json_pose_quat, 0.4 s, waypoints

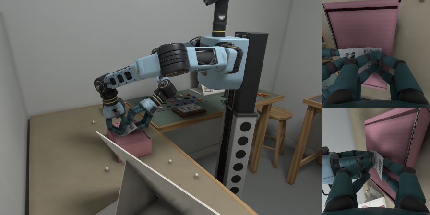R 455 209 109, 70 31 -64, -59 -26 -77, 25, tips 19 -22 131, 19 19 131, -19 20 131, -19 -21 131. L 514 234 88, -16 -8 -98, 90 40 -18, 0, tips 19 2 129, 19 -6 131, -19 -7 131, -19 2 129. Base. Camera 362 1050 521, -4 -93 -37, -100 3 1
{"right": {"position": [0.455, 0.209, 0.109], "rotation": [0.353, -0.760, 0.494, -0.233], "gripper": 0.025, "thumb": [0.019, -0.022, 0.131], "index": [0.019, 0.019, 0.131], "middle": [-0.019, 0.020, 0.131], "ring": [-0.019, -0.021, 0.131]}, "left": {"position": [0.514, 0.234, 0.088], "rotation": [0.046, -0.542, -0.836, 0.076], "gripper": 0.000, "thumb": [0.019, 0.002, 0.129], "index": [0.019, -0.006, 0.131], "middle": [-0.019, -0.007, 0.131], "ring": [-0.019, 0.002, 0.129]}, "base": [0.000, 0.000, 0.000]}

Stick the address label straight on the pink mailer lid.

{"right": {"position": [0.445, 0.206, 0.109], "rotation": [0.352, -0.758, 0.496, -0.235], "thumb": [0.019, -0.021, 0.132]}, "left": {"position": [0.512, 0.235, 0.081], "thumb": [0.019, -0.020, 0.114], "index": [0.019, 0.032, 0.101], "middle": [-0.019, 0.032, 0.101], "ring": [-0.019, -0.033, 0.102]}}
